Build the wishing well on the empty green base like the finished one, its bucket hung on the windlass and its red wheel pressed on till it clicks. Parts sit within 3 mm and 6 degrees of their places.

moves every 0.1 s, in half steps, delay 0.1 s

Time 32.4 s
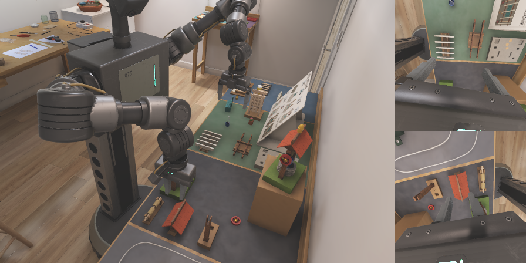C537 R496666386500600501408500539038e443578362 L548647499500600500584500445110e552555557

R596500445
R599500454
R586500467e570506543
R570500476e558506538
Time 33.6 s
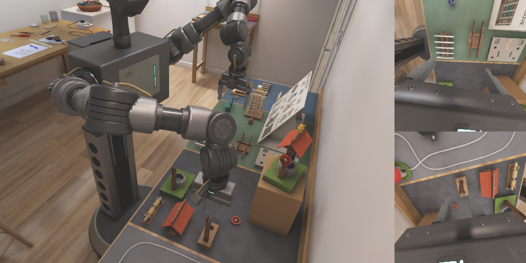C537 R522666373500600500408500539038e461580372 L548647499500600500584500445110e552555557

R501500502
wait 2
R500524506
R497546509
R496564508
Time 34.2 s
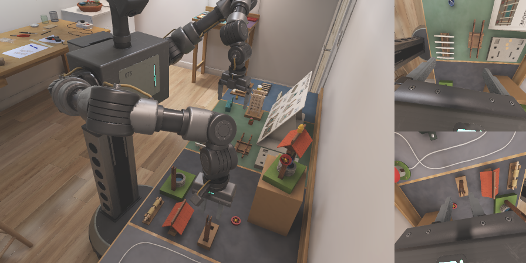C537 R522669374500600500408500539038e462581372 L548647499500600500584500445110e552555557

R501564502
R500552500
R500532500
R500514500
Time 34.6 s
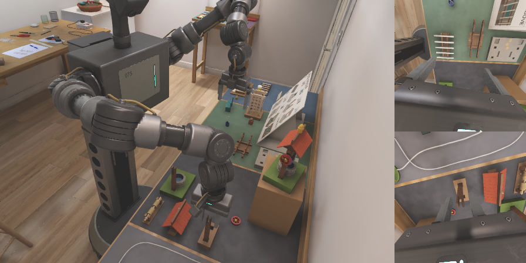C537 R522680374500600500408500539038e463589371 L548647499500600500584500445110e552555557

hold
hold
R500498500500500500469
hold
hold
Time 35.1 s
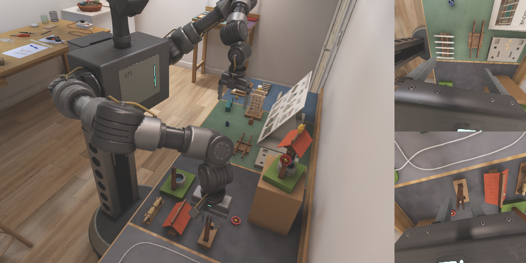C537 R522681374500600500408500539038e464590370 L548647499500600500584500445110e552555557

hold
hold
hold
hold
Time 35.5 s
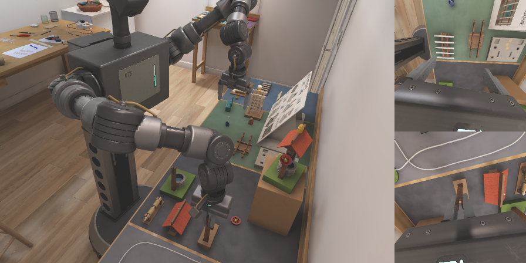C537 R522681374500600500408500539013e464590370 L548647499500600500584500445110e552555557

hold
R498482501
R499460503
R495438512
R491430526e488452510
R483432553e485448511
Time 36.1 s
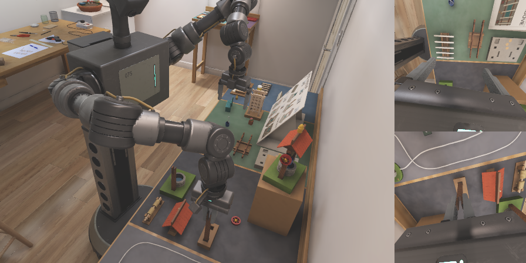C537 R521675375501600500408501539013e462586371 L548647499500600500584500445110e552555557

R474446579e487454510
R467466596e490456516
R465480603e497462518
R466494605e505476517
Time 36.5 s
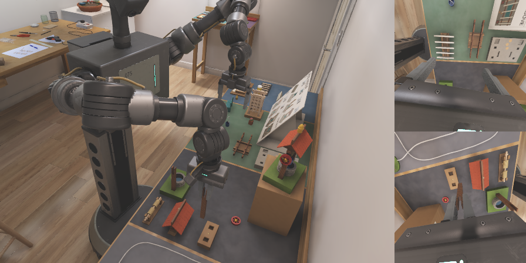C537 R517664388501600499408501539013e459576373 L548647499500600500584500445110e552555557

R466498605
R466500605
R466500607
R466502607
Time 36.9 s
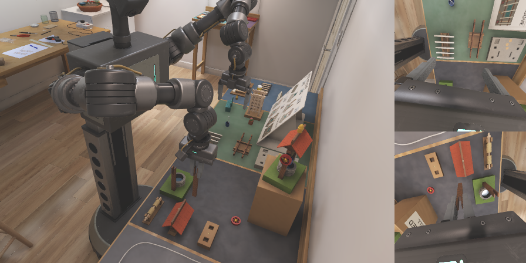C537 R510663409501600499408501539013e462573377 L548647499500600500584500445110e552555557

R466504605e535492539
R466508605e540492546
R468512600e543496550
R473520582
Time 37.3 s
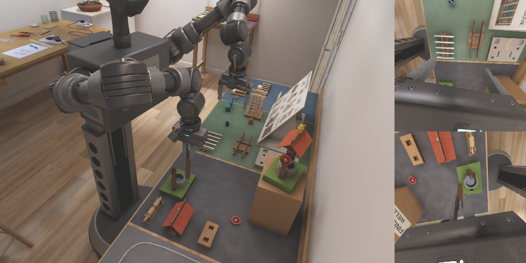C537 R503663430501600499408501539013e469571385 L548647499500600500584500445110e552555557

R481526558
R489520531
hold
hold
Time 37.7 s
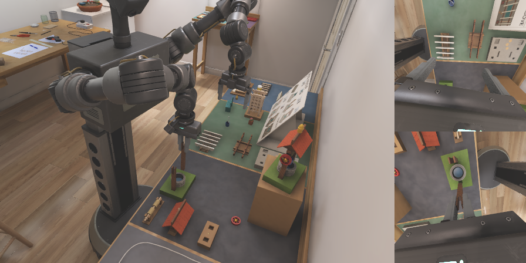C537 R499668443500600500408500539013e476573392 L548647499500600500584500445110e552555557

hold
R500500500
R502510499
R502530499
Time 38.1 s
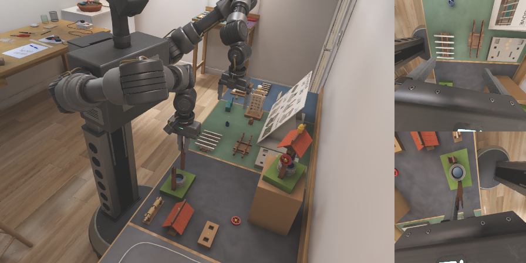C537 R499668443500600500408500539013e476573392 L548647499500600500584500445110e552555557

R501542497
R501544497
R500534500
R500528500
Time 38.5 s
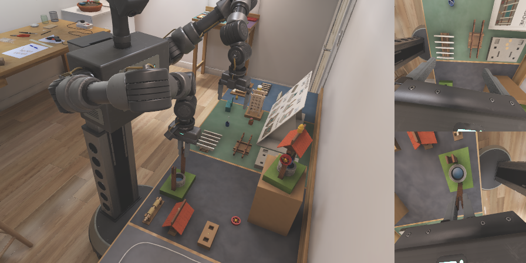C537 R499675443500600500408500539013e479579391 L548647499500600500584500445110e552555557

R498524501
R500526500
R500528500
hold
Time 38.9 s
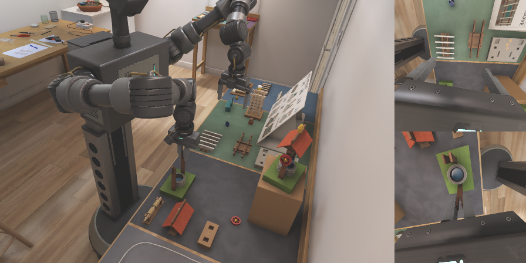C537 R499680443501600500408501539013e480583392 L547647499500600500584500445110e552555557

R499502498
hold
hold
R500500500
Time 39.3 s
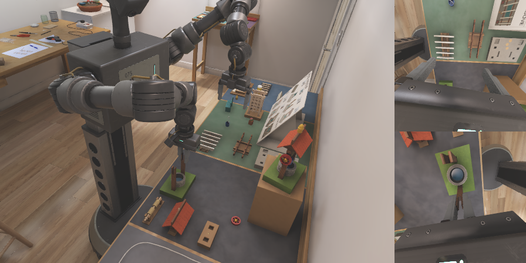C537 R499681443500600500408500539013e481585391 L548647499500600500584500445110e552555557

hold
R500500500498500501521
hold
hold
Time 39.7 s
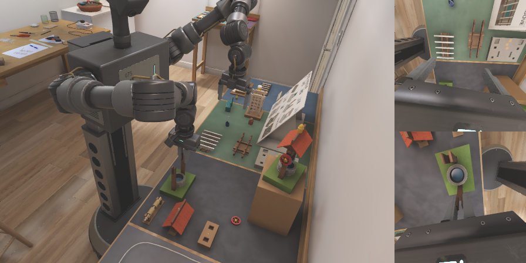C537 R499681443500600500408500539017e481584392 L548647499500600500584500445110e552555557

hold
hold
hold
R500494500
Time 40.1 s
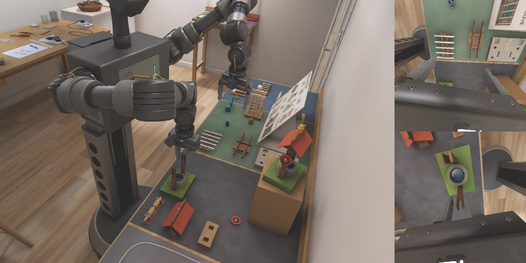C537 R499681443500600499408500539034e481584392 L548647499500600500584500445110e552555557

R500484500500502500500
R500462500
R498434501e476444503
R505426494497492499520e470434505
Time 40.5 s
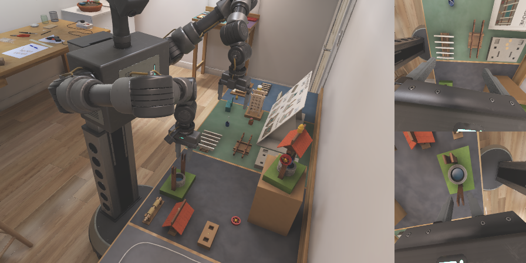C537 R499674443500600499408500540034e479579392 L548647499500600500584500445110e552555557

R517438480492480494500
R534462462489472491500
R546482446486468490500
R552494438484466488500
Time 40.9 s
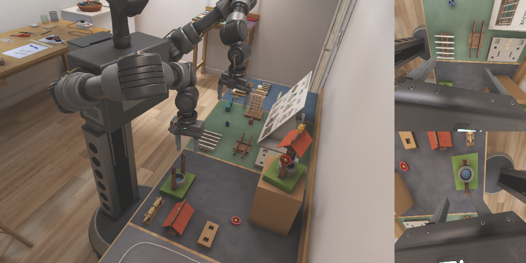C537 R504665438505600494404506526054e475571393 L547647499500600500584500445110e552555557

R555498435481464487500
R555498435481464487500
R555498435482464489500e493498490
R556498437482464489500e490498488
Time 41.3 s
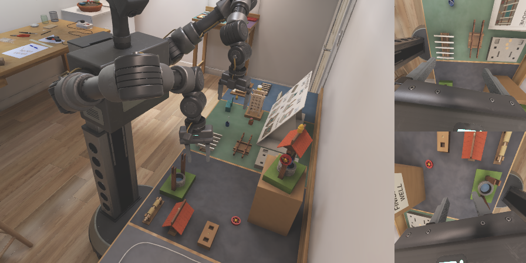C537 R515665425516598485401516501054e473570391 L548647499500600500584500445110e552555558

R556500437482464489500e492502488
R554500437484464488500
R556498437483464486500
R554500439481464487500
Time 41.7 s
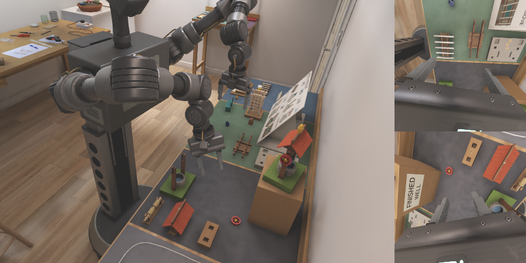C537 R527665411529593479407522471054e470572386 L548647499500600500584500445110e552555557

R553504442479466488500
R551514448480466489500
R547526456478466490500e502524487
R542540466476466491500
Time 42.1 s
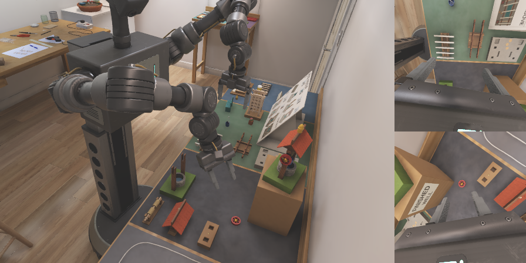C537 R536667401540588475417523450054e470575383 L548647499500600500584500445110e552555557

R537554476475468493500
R533566484473470494500
R532570488472470492500
R530570489472470492500e524572495
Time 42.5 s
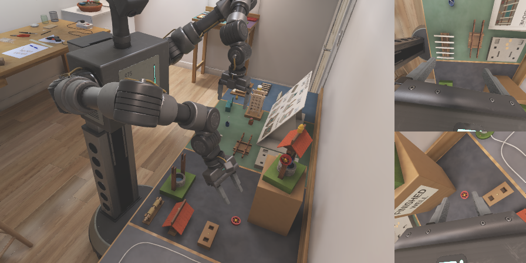C537 R545679396551580469433514427054e475585383 L548647499500600500584500445110e552555557

R528570489473472494500e517582488
R526566490473474494500e510586484
R522554491477478495500e501576483
R515536495486484496500e495556483
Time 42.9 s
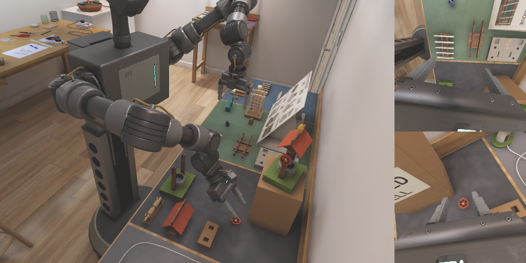C537 R550691394559573465446503416054e477598381 L548647499500600500584500445110e552555557

R506518498493492498500
hold
hold
hold
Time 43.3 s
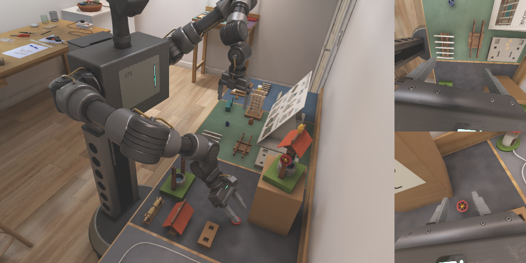C537 R551694393562570465451500413054e477605379 L548647499500600500584500445110e552555557

R497516505
R495534510503500501500
R495548510
R499546504e499544496
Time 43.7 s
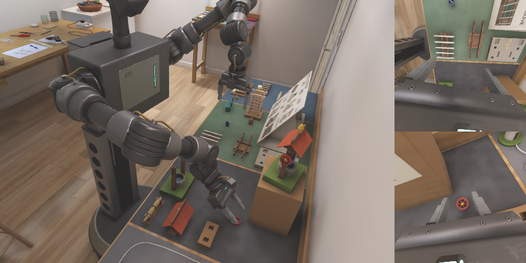C537 R550699394561571465451500413054e477607379 L548647499500600500584500445110e552555557

R500534500e495542491
R499522498e491534490
hold
hold
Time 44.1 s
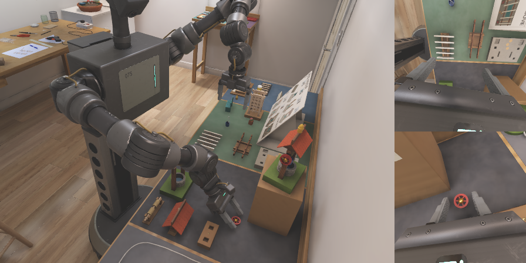C537 R550705394561571466451500413054e476615378 L548647499500600500584500445110e552555557

hold
R500500500500498500471
hold
hold
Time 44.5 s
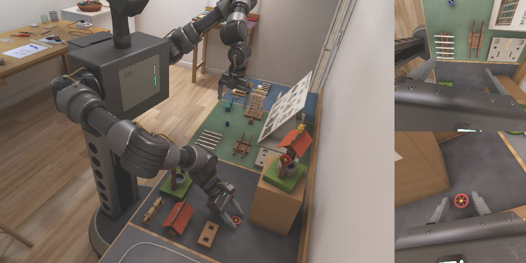C537 R550705394562571466451500413054e476616378 L548647499500600500584500445110e552555557

R498500501
hold
hold
hold
hold
